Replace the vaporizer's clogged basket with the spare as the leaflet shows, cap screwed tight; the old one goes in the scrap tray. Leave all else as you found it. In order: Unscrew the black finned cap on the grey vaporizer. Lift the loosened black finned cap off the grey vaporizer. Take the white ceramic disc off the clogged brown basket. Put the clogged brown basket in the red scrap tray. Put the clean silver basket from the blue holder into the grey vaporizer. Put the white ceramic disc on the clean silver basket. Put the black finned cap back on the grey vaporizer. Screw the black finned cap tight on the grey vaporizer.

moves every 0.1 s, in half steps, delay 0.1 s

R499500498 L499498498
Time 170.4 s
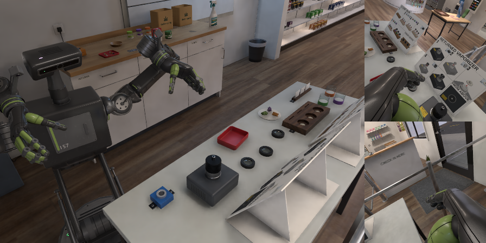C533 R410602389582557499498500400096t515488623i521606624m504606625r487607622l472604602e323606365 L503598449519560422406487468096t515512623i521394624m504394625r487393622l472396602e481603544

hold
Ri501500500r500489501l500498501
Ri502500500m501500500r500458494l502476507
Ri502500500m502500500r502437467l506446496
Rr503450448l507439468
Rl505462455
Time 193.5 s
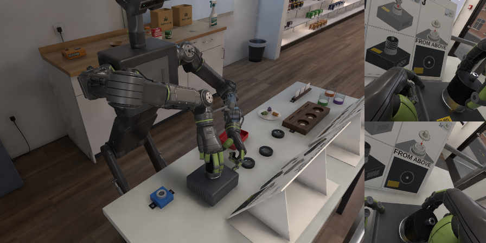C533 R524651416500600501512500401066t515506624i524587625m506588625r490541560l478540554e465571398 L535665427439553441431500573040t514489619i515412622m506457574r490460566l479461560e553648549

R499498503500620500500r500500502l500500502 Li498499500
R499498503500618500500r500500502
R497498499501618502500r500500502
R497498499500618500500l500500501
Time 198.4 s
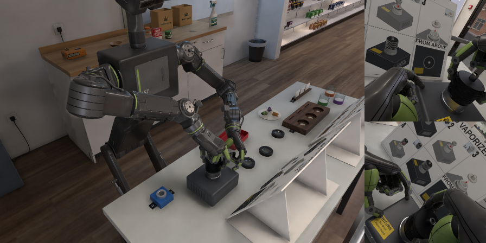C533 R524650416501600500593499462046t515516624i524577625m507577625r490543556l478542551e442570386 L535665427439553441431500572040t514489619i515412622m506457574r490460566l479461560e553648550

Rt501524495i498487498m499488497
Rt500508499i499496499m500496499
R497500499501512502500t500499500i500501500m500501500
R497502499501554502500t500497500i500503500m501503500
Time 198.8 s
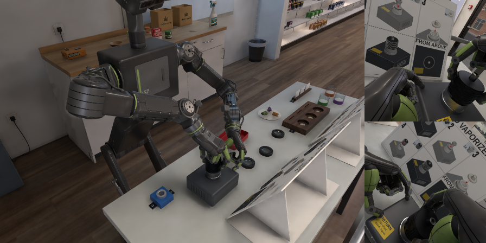C533 R524650416501600500592500461048t515515624i524578625m506578626r490543555l478542551e441570386 L535665427439553441431500573040t514489619i515412622m506457574r490460566l479461560e553648549

R497500499501598502500t500495500i500504500m500504500e577500531
R500498500498616501500t501489500i500510500m500510500r500498504l500498504
R500498500498620501500t500493500i499510500m500508500r500499503l500499503
R500498500498620501500t500497500i499504500m500504500r500498507l501498505 Li498500500
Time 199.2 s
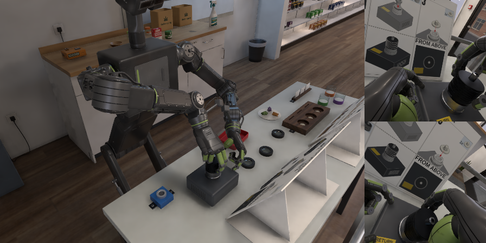C533 R524651416500600501535501406067t515506625i524588626m507587626r490541558l478540553e460572394 L535665427439553441431500573040t514489619i515412622m506457574r490460566l479461560e553648549

R498498501498620501500i500498500m500499500r500499504l500499502
R498496501498620501500i500497500
R498498501498620501500r500500502l500500502e556528543
R498498501498620501500r500500502e546516542
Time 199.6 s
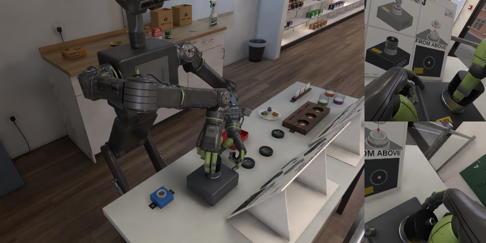C533 R524651416500600500448500415065t515506625i524587626m507587626r490540563l478539556e474578404 L535665427439553441431500573040t514489619i515412622m506457574r490460566l479461560e553648549

R498498501500618500500r500500502
R497498499500618500500r500500502l501500502
R497498499500618500500r500500502
R497498499500616500500
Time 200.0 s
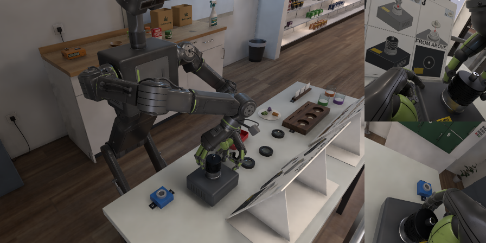C533 R524651416500600500403500477065t515506625i524587626m507587626r490540565l479539558e478582408 L535665427439553441431501573040t514489619i515412622m506457574r490460566l479461560e553648549

R497498499500618500500l500500501e486522480
R496500498500618500500
R496500498499618498500
R497500499499618498500
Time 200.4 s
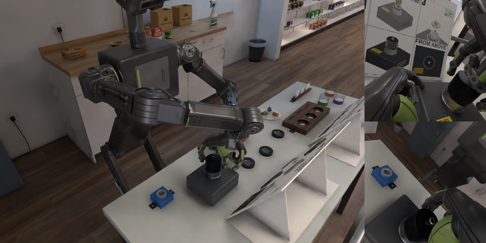C533 R524651416500600500428500570065t515506625i524587626m507587626r490540566l479539559e472588400 L535665427439553441431501573040t514489619i515412622m506457574r490460566l479461560e553648549

R497498499500620500500
R497498499500618500500
R497498499499620498500
R496498500499618498500
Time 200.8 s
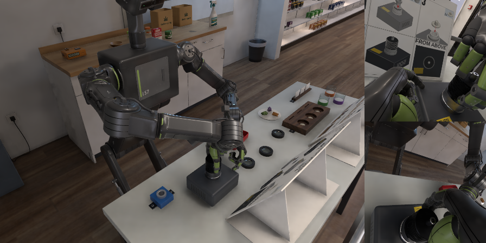C533 R524651416499600499499501600065t515506625i524587626m507587626r490540566l479539559e458587390 L535665427439553441431500573040t514489619i515412622m506457574r490460566l479461560e553648550

R496496500501610497500
R497496502500568496500 Li499500500
R499498503500524496500
R499500503 Lt496500500i499500500
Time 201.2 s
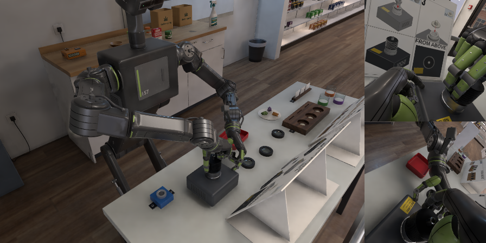C533 R523650416500600500559500581065t515506625i524587626m507587626r490540566l479539559e441581384 L535665427439553441431501572040t514489619i515412622m506457574r490460566l479461560e553648550

hold
R498498501500498500500t500505500i500495500m500494500
R497498499500496500500t500511500i500489500m500488500
R497498499500488500500t500511500i500489500m500488500
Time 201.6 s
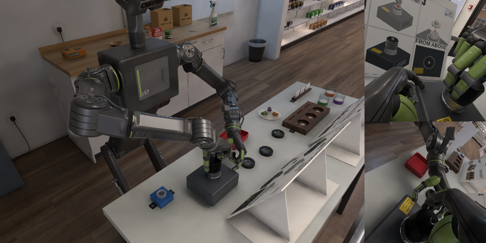C533 R524651416500600500559500581059t515509625i524584626m507583626r490540566l479539559e441581384 L535665427439553441431500573040t514490619i515412622m506457574r490460566l479461560e553648549

R498498501500448500500t500511500i500494500m500494500
R498500501497404499500t500505499m500496498
R497500499500386500500t501520496i499489498m499488496r500500498l500500498
R498498501500380500500t503535490i498482496m499481493r500500497
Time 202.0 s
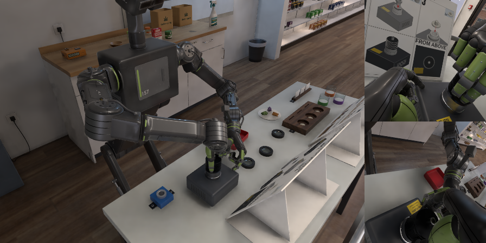C533 R524651416500600499514501599048t515515625i524578626m507579626r490540566l479539559e448586386 L535665427439553441431500572040t514489619i515412622m506457574r490460566l479461560e553648549

R498498501500380500500t503539488i498479495m499479493l501500497
R498498501500380500500t503540487i498478495m500477493r500500497
R498498501500380500500r500500497l501501498
R498498501498380501500t502540487r500500497l500500498e561486559
